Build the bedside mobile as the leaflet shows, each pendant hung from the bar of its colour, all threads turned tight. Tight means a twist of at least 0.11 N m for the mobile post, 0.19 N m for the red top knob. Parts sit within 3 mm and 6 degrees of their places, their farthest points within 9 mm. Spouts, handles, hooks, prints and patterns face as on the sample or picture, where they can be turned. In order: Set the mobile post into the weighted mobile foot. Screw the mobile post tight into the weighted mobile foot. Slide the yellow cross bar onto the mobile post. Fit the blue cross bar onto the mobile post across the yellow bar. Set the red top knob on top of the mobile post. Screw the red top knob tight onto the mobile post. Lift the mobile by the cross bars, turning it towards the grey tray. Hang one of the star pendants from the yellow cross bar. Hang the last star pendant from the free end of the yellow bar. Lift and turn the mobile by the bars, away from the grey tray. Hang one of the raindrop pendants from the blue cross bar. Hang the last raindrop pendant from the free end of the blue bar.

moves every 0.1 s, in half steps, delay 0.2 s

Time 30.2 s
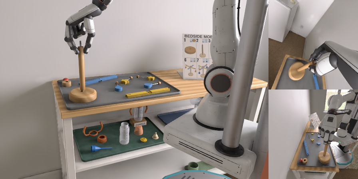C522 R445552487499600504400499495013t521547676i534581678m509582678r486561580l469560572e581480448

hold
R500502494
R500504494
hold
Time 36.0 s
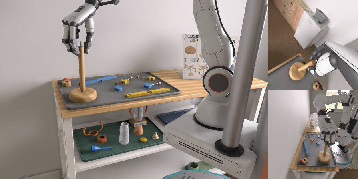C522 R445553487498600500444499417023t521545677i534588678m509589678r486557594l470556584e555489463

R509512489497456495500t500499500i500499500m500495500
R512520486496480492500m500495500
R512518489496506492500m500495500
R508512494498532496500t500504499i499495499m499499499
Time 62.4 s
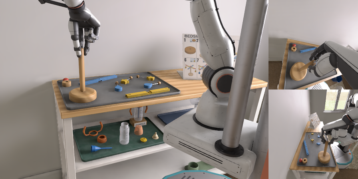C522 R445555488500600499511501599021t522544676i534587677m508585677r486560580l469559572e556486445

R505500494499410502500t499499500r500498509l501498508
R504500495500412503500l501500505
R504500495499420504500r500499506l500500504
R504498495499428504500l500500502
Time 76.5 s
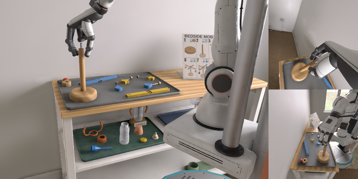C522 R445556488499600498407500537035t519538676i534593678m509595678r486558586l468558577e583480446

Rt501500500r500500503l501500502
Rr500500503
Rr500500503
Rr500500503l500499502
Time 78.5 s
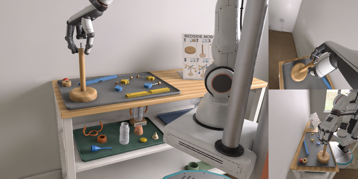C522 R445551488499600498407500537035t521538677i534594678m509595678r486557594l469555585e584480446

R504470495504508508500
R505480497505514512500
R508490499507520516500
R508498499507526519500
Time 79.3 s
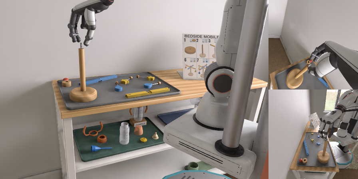C522 R446543490482598505419482556034t521539677i534594678m509594678r486557594l469555585e595480443

R506506500497530513500
R506506500495530509500
R507506501493530505500
R510508501492530504500
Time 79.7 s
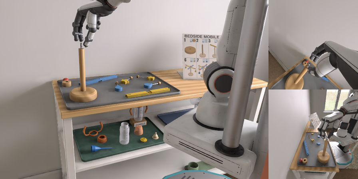C522 R447543492470595510437473573034t521539677i534594678m509594678r486557594l469555585e598480443

R511510499492528504500
R513514500490528502500
R516514500492530501500
R520516498492530501500
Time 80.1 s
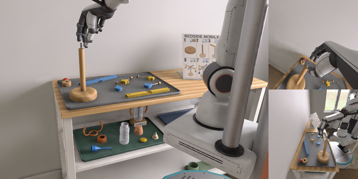C522 R449544494468594511456475586034t521539677i534594678m509594678r486557594l469555585e596480443

R521518497492528504500
R521518497492528504500
R524520496492528501500
R524520496492528501500
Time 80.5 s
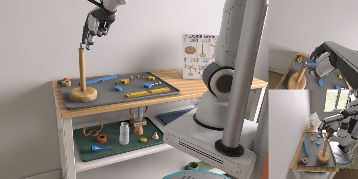C522 R452548495468594511477481595034t521539677i534594678m509594678r486557594l469555585e593480444

R524520496492530501500
R525520498490530502500
R524520496490528502500
R525520498492528501500
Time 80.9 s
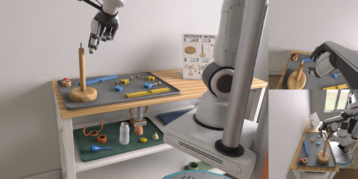C522 R458552495469594512499487599034t521539677i534594678m509594678r486557594l469555585e591480444

R524518496492528501500
R524518496490528502500
R525520498490530502500
R525520498490530502500
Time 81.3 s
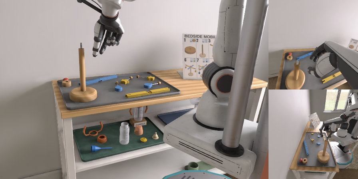C522 R463556496469594512521495598034t521539677i534594678m509594678r486557594l469555585e588480444

R524520496492528501500
R524518499492528501500
R524518499492530504500
R524518499492528504500
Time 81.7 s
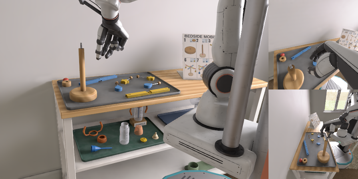C522 R468560497469594512542502591034t521539677i534594678m509594678r486557594l469555585e586480444

R524520496490528502500
R525518498490530502500
R525518498490530502500
R525518498492528501500
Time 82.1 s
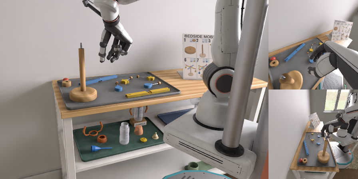C522 R473564498469594512561510579034t521539677i534594678m509594678r486557594l469555585e583480445

R524520499493528502500
R524520499492528504500
R525518498490528502500
R525518498490530502500
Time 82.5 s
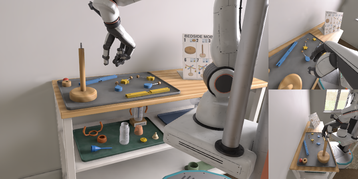C522 R478568498470594513577516562034t521539677i534594678m509594678r486557594l469555585e581480445

R524518499492530504500
R524518499492528504500
R525518498490528502500
R525518498490528502500
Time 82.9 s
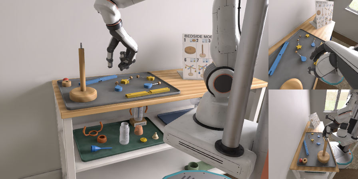C522 R484572499470594513588522542034t521539677i534594678m509594678r486557594l469555585e580480446

R524518499490528502500
R524518499492528504500
R525520498492530504500
R525518498490530502500
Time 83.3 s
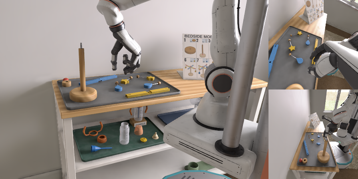C522 R489577500470595512595527518034t521539677i534594678m509594678r486557594l469555585e580480447

R524516499490528502500
R526518501492528504500
R526518501492528504500
R525518498490528502500
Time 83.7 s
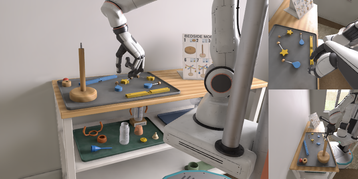C522 R494580500471595512595530497034t521539677i534594678m509594678r486557594l469555585e580480448

R524518499490528502500
R526518501492530504500
R527518499492530504500
R525518498492528504500
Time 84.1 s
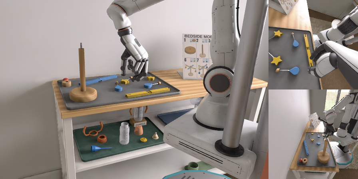C522 R499584501471595512591531474034t521539677i534594678m509594678r486557594l469555585e581480449

R524518499492528504500
R526518501490528502500
R524516499489528501500
R524518499488528498500
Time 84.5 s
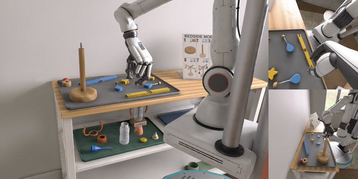C522 R504588502471595513582531452034t521539677i534594678m509594678r486557594l469555585e582480449

R523518501488530493500
R523516501487530487500
R522518502486530483500
R520518501486528483500
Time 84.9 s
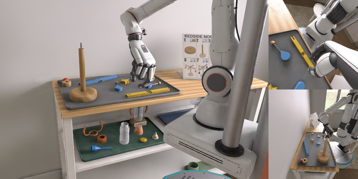C522 R510592502475596510570525433034t521539677i534594678m509594678r486557594l469555585e581480451

R517518501487526481500
R516514500489524483500
R513512500492520485500
R510508498496512489500
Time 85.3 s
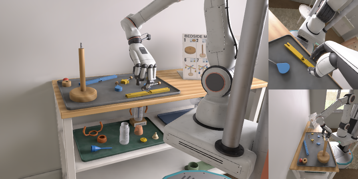C522 R515596503490599503555508417034t521539677i534594678m509594678r486557594l469555585e574482459

R505504497498508493500
R503502497
hold
hold
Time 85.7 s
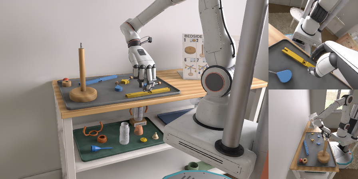C522 R517598504499600499546499411034t521539677i534594678m509594678r486557594l469555585e570484463

hold
hold
hold
R501498498
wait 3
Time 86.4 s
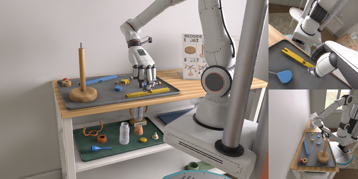C522 R517598504499600499546500411034t521539677i534594678m509594678r486557594l469555585e570484463

R501506496
R500510497
R500518497
R500524497
R501524496
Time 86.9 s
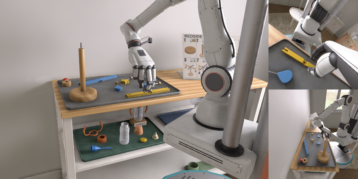C522 R517599504499600499546499411034t521539677i534594678m509594678r486557594l469555585e569484464

R500520497
R500512497
R500506497
hold
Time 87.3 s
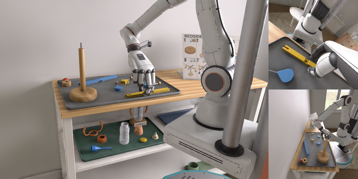C522 R517604504500600499546499411034t521539677i534594678m509594678r486557594l469555585e567485466

hold
Rt500503500i500497500m500497500
Rt500505500i500495500m500495500
Ri500494500m500495500
R504502495t500506500i500494500m500495500
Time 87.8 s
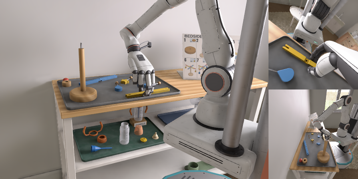C522 R516604504499600500546500411032t521540677i534594678m509593678r486557594l469555585e567485466

Rt500507500i500494500m500495500
R502502494498500499500t500508499i500494500m500495500
Rt500509499i500494500m500495500
Rt500505499i499499500m500498500
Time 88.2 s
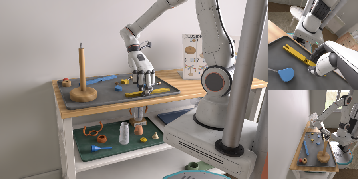C522 R516604504499600500546501411023t521542678i534586678m509586678r486557594l469555585e568485465

Rt501517495i498493497m500495497r500500498l501500498
Rt503530490i497487495m499489495r500500496l501501496
Rt504540485i497482493m499485492r500500496
Rr500500496l501501496
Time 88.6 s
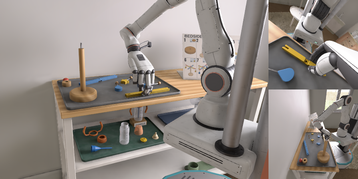C522 R516604504499600500546500411018t521544677i534584678m509584678r486557592l470556584e567485466

Ri497482493m499484492r500500496l501501497
Rr500500496l501501497
Rr499501496l500501497
hold
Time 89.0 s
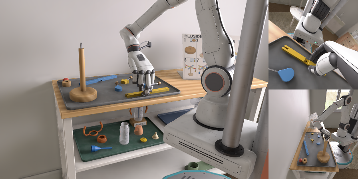C522 R516604504499600500546500411017t521545677i534583678m510583677r486557586l470557578e567485466

Rr500501496l500501497
hold
R502498494r500501497l500501497
R501492496
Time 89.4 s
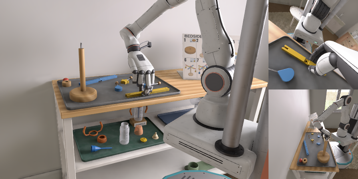C522 R516604504499600500546500411017t521545677i534583678m510583677r486558583l470558575e567485466

R500480497t505537486r499502498
R500472497502498504500
R497466497505492507500
R493466496507486511500
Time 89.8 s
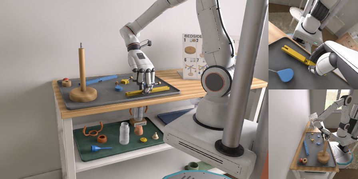C522 R516602504499600499546500411017t521545677i534583678m510583678r486560580l469559573e568485465

R487468494508480515500
R484474491513474516500
R482474490514470517500
R481476492514470514500
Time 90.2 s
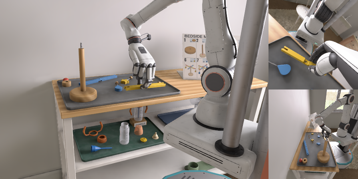C522 R513594504487599505558512420016t521546677i534583678m510583678r486560580l469559573e575482457

R480476493514470514500
R478476492514470512500
R480474493513470506500
R478476495512470502500
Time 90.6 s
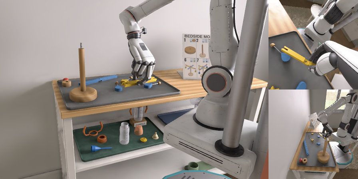C522 R508589504476596511571525434016t521546677i534583678m510583678r486560580l469559573e580481452

R475476492510470498500
R475476492508472496500
R475476495508472496500
R475476495511470496500
